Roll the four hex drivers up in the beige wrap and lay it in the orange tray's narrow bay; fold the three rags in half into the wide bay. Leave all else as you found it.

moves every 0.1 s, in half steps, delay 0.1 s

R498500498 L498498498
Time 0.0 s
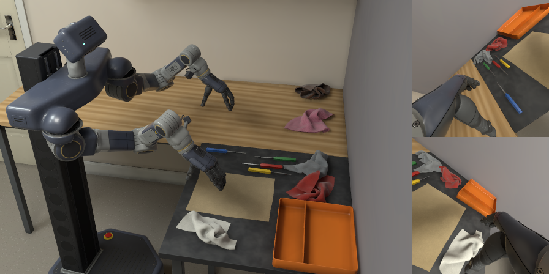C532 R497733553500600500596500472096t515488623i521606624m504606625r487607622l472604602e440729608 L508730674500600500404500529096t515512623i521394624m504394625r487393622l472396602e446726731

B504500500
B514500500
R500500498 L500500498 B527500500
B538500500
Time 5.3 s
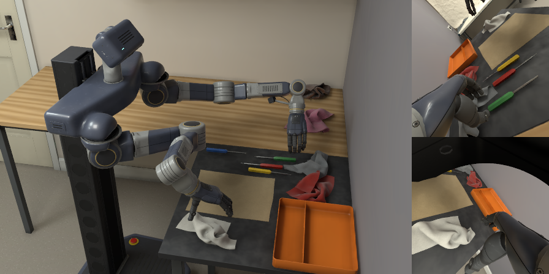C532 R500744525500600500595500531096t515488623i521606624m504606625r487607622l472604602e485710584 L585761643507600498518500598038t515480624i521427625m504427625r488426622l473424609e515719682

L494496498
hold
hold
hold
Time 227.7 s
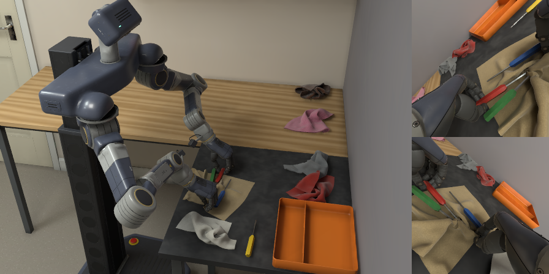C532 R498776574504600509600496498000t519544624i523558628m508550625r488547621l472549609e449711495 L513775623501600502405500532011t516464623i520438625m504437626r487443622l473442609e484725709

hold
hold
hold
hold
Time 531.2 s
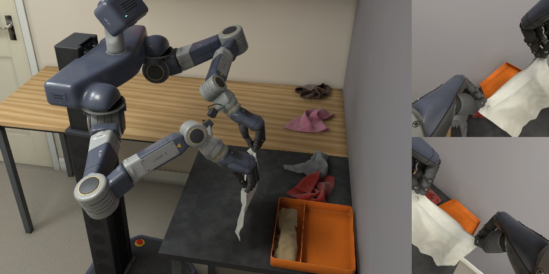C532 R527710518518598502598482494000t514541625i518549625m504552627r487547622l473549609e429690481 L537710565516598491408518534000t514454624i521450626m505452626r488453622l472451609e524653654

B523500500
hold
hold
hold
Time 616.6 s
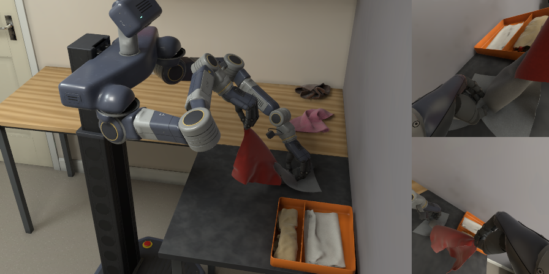C532 R532694579513599496595486471000t514539625i521550626m504550626r487547621l472549610e494659512 L584776614490598485425503566019t517469623i521435625m504435625r488439622l472437610e523696694

R489492491e487482491
R490492493e489486491
R490492493e492494493
R491490491
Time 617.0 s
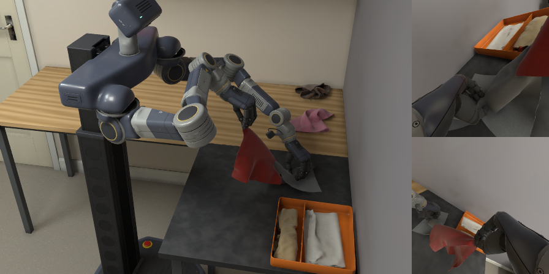C532 R531693578513599496595486471000t514539625i521550626m504550626r487547621l472549610e491655510 L584776614490598485425503566019t517469623i521435625m504435625r488439622l472437610e523696694

R491490491
R488490493
R488490493
R489490491
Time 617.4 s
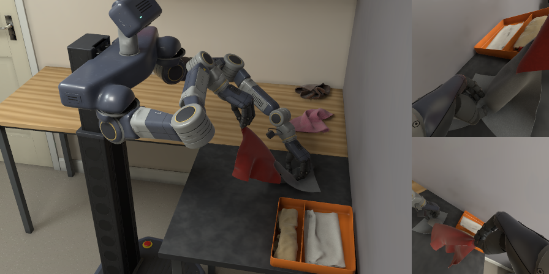C532 R529691576513599496595486471000t514540625i521550626m504550626r487547621l472549610e490654508 L584776614490598485425503566019t517469623i521435625m504435625r488439622l472437610e523696694

R489492491
R491492491
R491490491
hold
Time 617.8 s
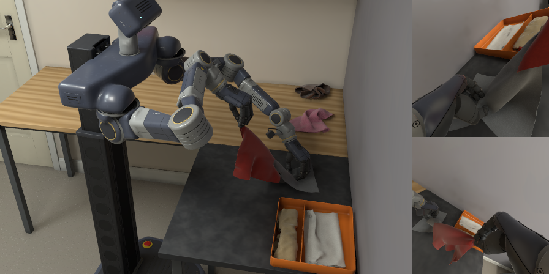C532 R527690574513599496595486471000t514540625i521551626m504550626r487547621l472549610e488654507 L584776614490598485425503566019t518469623i521435625m504435625r488439622l472437610e523696694

hold
hold
hold
hold
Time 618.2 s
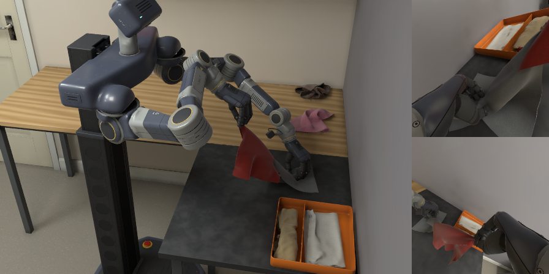C532 R527689574513599496595486471000t514540625i521551626m504550626r487547621l472549610e488654506 L584776614490598485425503566020t518470623i521435625m504435625r488439622l472437610e523696694

hold
hold
hold
hold
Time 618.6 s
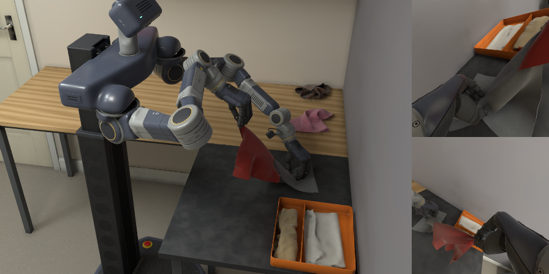C532 R527689574513599496595486471000t514540625i521551626m504550626r487547621l472549610e488654506 L584776614490598485425503566020t518470623i521435625m504435625r488439622l472437610e523696694

R494494498
R490490495
R490488493
R490488493
R490490493
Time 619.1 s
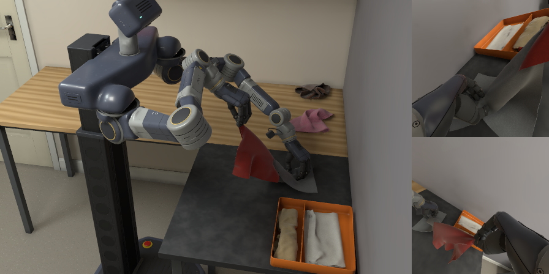C532 R526689574513599496595486471000t514540625i521551626m504550626r487547621l472549610e487654506 L583776614490598485425503566020t519470623i521435625m504435625r488439622l472437610e523696694

R490490493
R490488493
R490488493
R490488493
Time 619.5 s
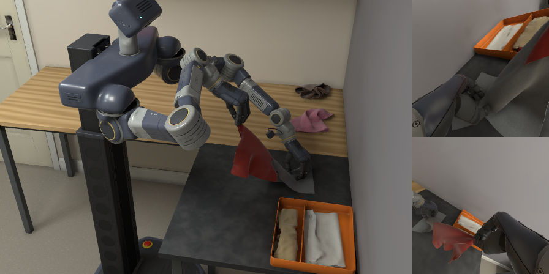C532 R525687572513599496595486472000t514540625i521551626m504550626r487547621l472549610e486653505 L583776613490598485425503566020t520470623i521435625m504435625r488439622l472437610e523696694

R490488493e500508496
R490488493e502508500
R490488493
hold
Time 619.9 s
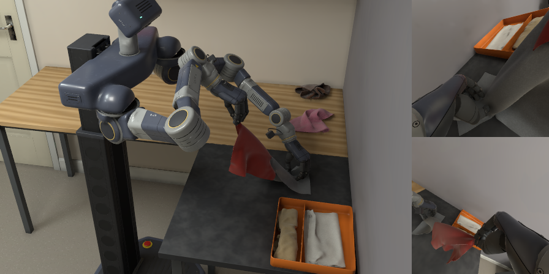C532 R523685571513599496595486471000t514541624i521552626m504550626r487547621l472549610e486654504 L583776613490598485425503566020t518471624i521435625m504435625r488440621l472437610e523696694

hold
hold
hold
hold
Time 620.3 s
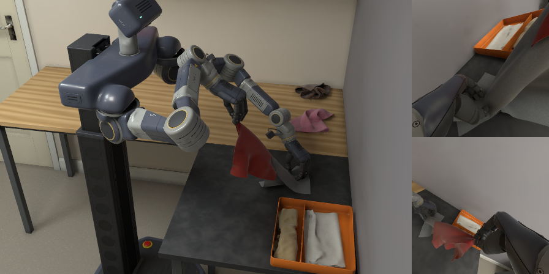C532 R523684571513599496595486471000t514541624i521552626m504550626r487547621l472549610e486654504 L583776613490598485425503566020t517471624i521435625m504436625r488440621l472437610e523696694

hold
hold
hold
hold
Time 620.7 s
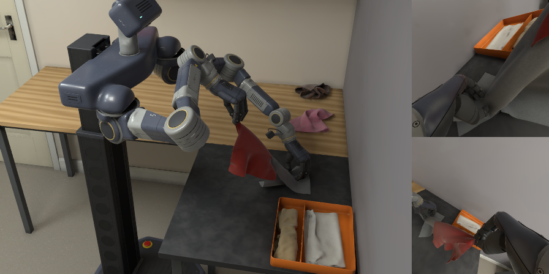C532 R523684571513599496595486471000t514541624i521552626m504550626r487547621l472549610e486654504 L583776613490598485425503566020t517471624i521435625m504436625r488440621l472437610e523696694

hold
hold
hold
hold
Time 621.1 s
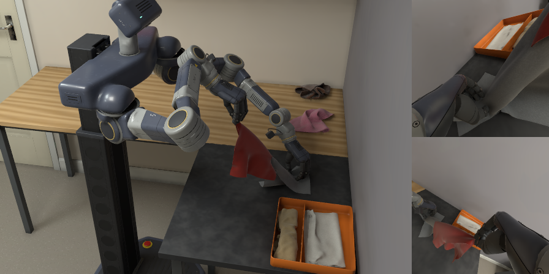C532 R523684571513599496595486471000t514541624i521552626m504550626r487547621l472549610e486654504 L583776613490598485425503566020t517471624i521435625m504436625r488440621l472437610e523696694

hold
hold
hold
hold
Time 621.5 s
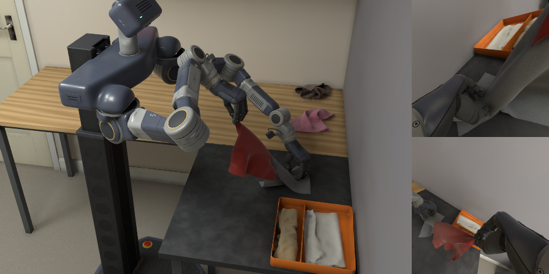C532 R523684571513599496595486471000t514541624i521552626m504550626r487547621l472549610e486654504 L583776613490598485425503566020t517471624i521435625m504436625r488440621l472437610e523696694

hold
hold
hold
hold
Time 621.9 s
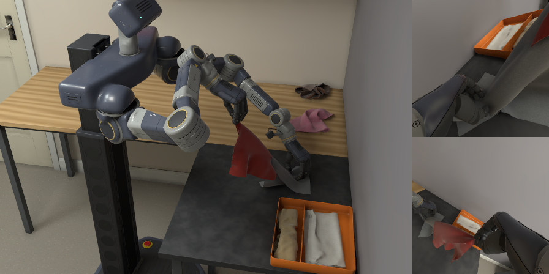C532 R523684571513599496595486471000t514541624i521552626m504550626r487547621l472549610e486654504 L583776613490598485425503566020t517471624i521435625m504436625r488440621l472437610e523696694

hold
hold
hold
hold
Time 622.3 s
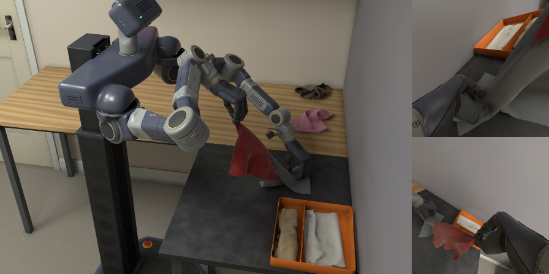C532 R523684571513599496595486471000t514541624i521552626m504550626r487547621l472549610e486654504 L583776613490598485425503566020t517471624i521435625m504436625r488440621l472437610e523696694

hold
hold
Lt498500500
Lt499494499i500503499m500501500
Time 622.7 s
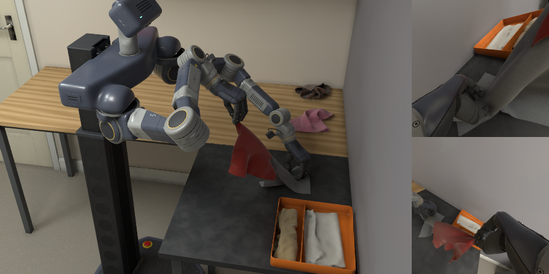C532 R523684571513599496595486471000t514541624i521552626m504550626r487547621l472549610e486654504 L583776613490598485425503566020t517471624i521435625m504436625r488440621l472437610e523696694

Lt499487497i500507498m500503499
Lt500480493i499511497m500505498
Lm500504499r500501500l500502500
Lt501490496i500506498m500503499r499501500
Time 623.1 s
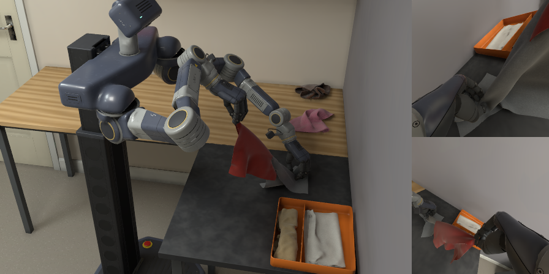C532 R523684571513599496595486471000t514541624i521552626m504550626r487547621l472549610e486654504 L583776614490598485425503566008t517462622i521440624m504438624r488440621l472437610e523696694

L498502502t501493498i500506499m500502500r499502501l500502500
Lt501492498i500507499m500502500l500502500
Lt501492497i499508498m500503500r500501501l500502500
Lt501490496i499509497m500504499r500502500l500503500
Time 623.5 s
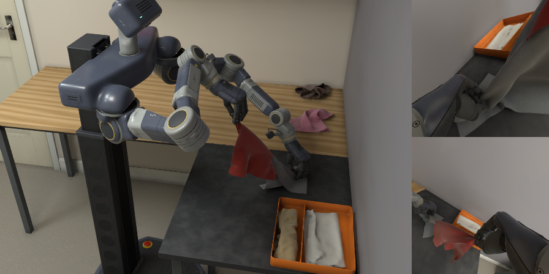C532 R523684571513599496595486471000t514541624i521552626m504550626r487547621l472549610e486654504 L583776614490598485425503566000t516456620i521442624m504441624r487443621l472440610e523696694

Lm500504499
Li500510497
Lt502489496l500501500
Lm500503499r500501501
Lm500504499l500502500
Lt501488495i499511496
L498502502r500501500
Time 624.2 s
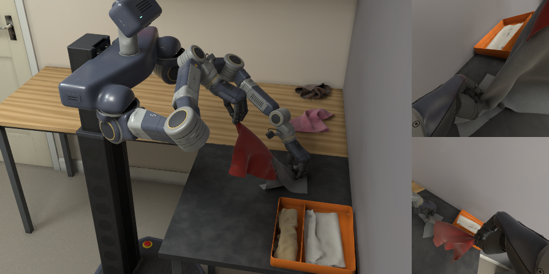C532 R523684571513599496595486471000t514541624i521552626m504550626r487547621l472549610e486654504 L584776614490598485425503566000t516456621i522443625m504443624r488447621l472444610e523696694

Lm500504498
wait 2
R492494495
R490492493
R490490493
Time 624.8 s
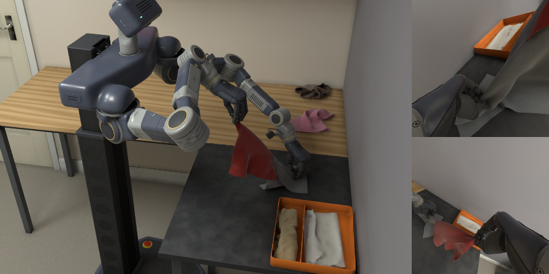C532 R522684570513599496595486471000t514541624i521552626m504550626r487547621l472549610e485654504 L584776614490598485425503566000t516456621i522443625m504444624r488448621l472445610e523696694

R490490493
R490490493e498506496
R490490493e502510498
R488490493e502508498
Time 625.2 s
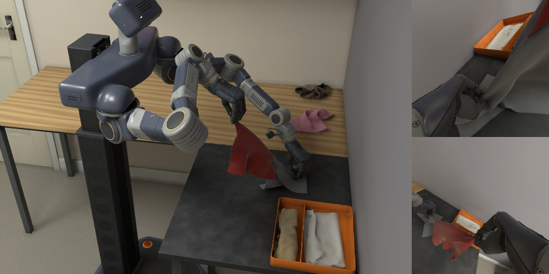C532 R521683569513599496595486471000t514541624i521552626m504550626r487547621l472549610e485654503 L583776613490598485425503566000t516456621i522443625m504444624r488448621l472445610e523696694

R488490493
R490490493
R490490493
R492492493
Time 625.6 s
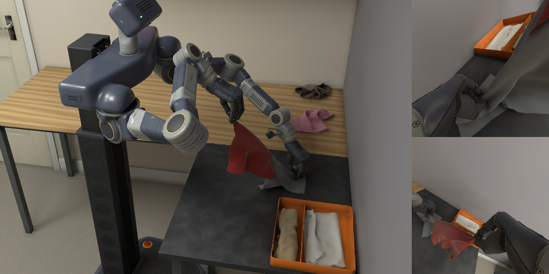C532 R520681568513599496595486471000t514541624i521552626m504550626r487547621l472549610e485655502 L583776613490598485425503566000t516456621i522443625m504444624r488448621l472445610e523696694

R494494496
hold
hold
hold
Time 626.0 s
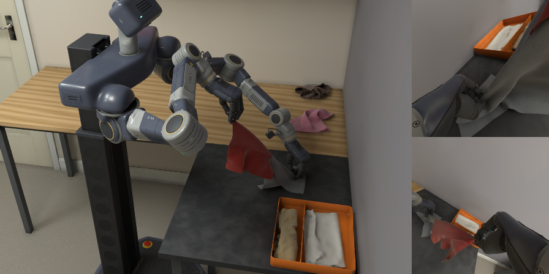C532 R519681567513599496595486472000t515541624i521552626m504550626r487547621l472549610e484655502 L583776613490598484425503566000t516456621i522443625m504444624r488448621l472445610e523696694

hold
hold
hold
hold
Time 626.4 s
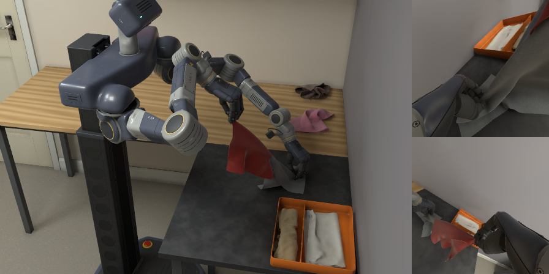C532 R519681567513599496595486472000t515541624i521552626m504550626r487547621l472549610e484655502 L583776613490598484425503566000t516456621i522443625m504444624r488448621l472445610e523696694

hold
hold
hold
hold
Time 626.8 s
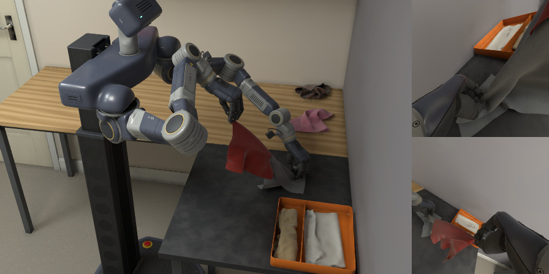C532 R519681567513599496595486472000t515541624i521552626m504550626r487547621l472549610e484655502 L583776613490598484425503566000t516456621i522443625m504444624r488448621l472445610e523696694

hold
hold
hold
R492492497t503523490i498483493m500493496
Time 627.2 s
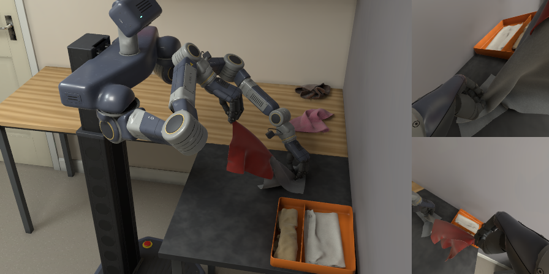C532 R519681567513599496595486472000t515541624i521552626m504550626r487547621l472549610e484655502 L583776613490598484425503566000t516456621i522443625m504444624r488448621l472445610e523696694

R490490493t503525489i498482493m500492496
R490492493t503522490
R492496495 Lt502488495
R492496495
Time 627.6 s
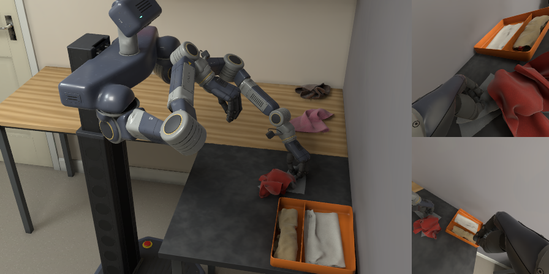C532 R518680566513599496595486471000t513547622i523546624m503549625r487547621l472549610e484655501 L584776614490598485425503566000t516455621i522443625m504444624r488448621l472445610e523696694

R492494495t502498501i498503501m501500500r501504500l501504500 Ll500501500
R492494495m501500499
R492496495
R494498496t504509497i499494498m501496498 Lm500504499
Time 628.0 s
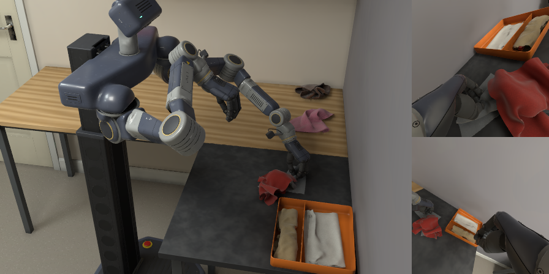C532 R517679565513599496595486471000t513546623i521550626m504551626r488551621l473552610e483655501 L584776614490598485425503566000t516455621i522443625m504444624r488448621l472446610e523696694

Rt503506498i500495498m500497499
Rt502499500i500499500m500499500
Rt501496500i500501500 Lt502487495i498512496
Ri500502501m500500499 Lm501504498
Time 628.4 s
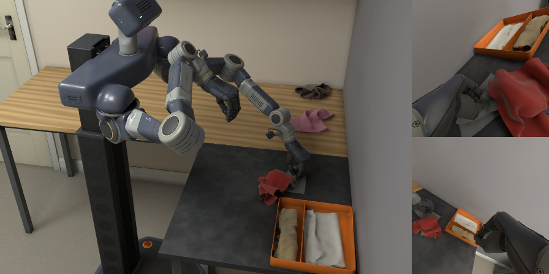C532 R516679565513599496595486471000t512545623i522549625m504551626r488551621l473553610e482655500 L584776614490598485425503566000t516455621i522443625m504444624r488448621l472446610e523696694

hold
Rt502501499i501501500 Lt502486494i499513495m501505498r500501500l500501500
Rt501501500i501501500m500499500
R498508498504498498500t501496501i501506502m499504501r499504501l498504501 L496494500
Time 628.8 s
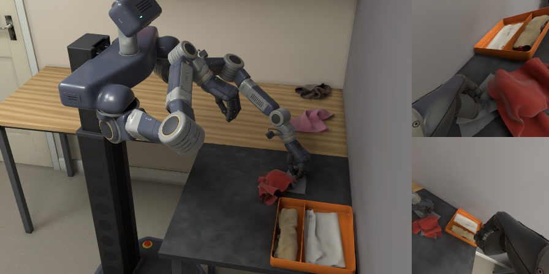C532 R516679565513599496595486471000t512544622i522548625m504552625r488551621l473553610e482655500 L584776614490598485425503566000t515455621i521443625m504445624r488449621l472446610e523696694

R502524494508496497500t500479503i503523505m499515502r499514502l495517503e476518472 L494482500
R503536492512496497500t501463502i502537503m499533502r499531501l498530501e461516461 L494474500
R503540492516494497500t501465500i500530500m501532500r500532499l500528498e455522458 L494468500
R503540492516494497500i499522497l502517497e461534463 L494466500
